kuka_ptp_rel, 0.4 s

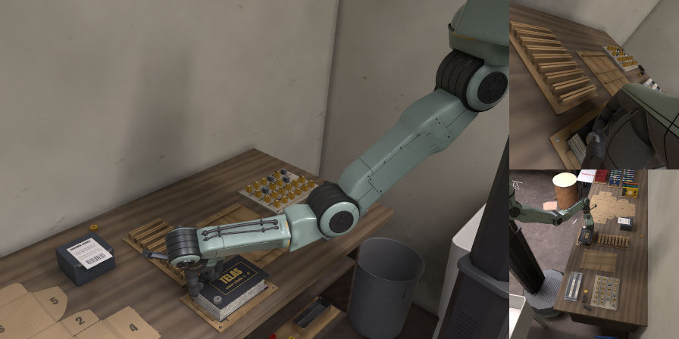R joints -71 39 49 -32 -109 119, 377 503 50, 1 0 -100, 59 -81 1, 5, tips 22 38 128, 24 71 131, 8 54 76, -13 51 67. Torso joints 756. Base. Camera -426 928 899, 71 -52 -48, -57 -82 3

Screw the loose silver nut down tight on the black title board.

PTP_REL {A1 -0.11, A2 -0.81, A3 1.59, A4 -0.45, A5 0.29, A6 -1.73}
GRIP(4.3)
SET_thumb({thumb_x -1.2, thumb_y -10.9, thumb_z 4.3})
SET_index({index_x -2.1, index_y 11.9, index_z 5.6})
SET_ring({ring_x 0.0, ring_y -0.3, ring_z -0.8})
